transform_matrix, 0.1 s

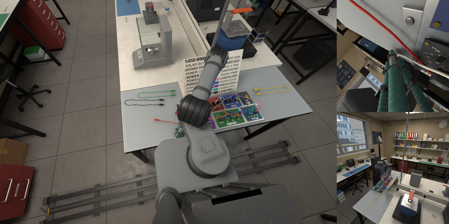R 248 54 890, -59 60 -54, 38 -39 -84, 27. Base. Camera 3 158 1707, 46 -8 -89, -17 -98 0
matrix: 0.715 0.379 -0.588 0.248 0.699 -0.388 0.600 0.054 -0.001 -0.840 -0.543 0.890; gripper: 0.027
base: 0.000 0.000 0.000

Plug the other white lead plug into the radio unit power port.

matrix: 0.715 0.380 -0.587 0.249 0.699 -0.389 0.600 0.054 -0.001 -0.839 -0.544 0.885
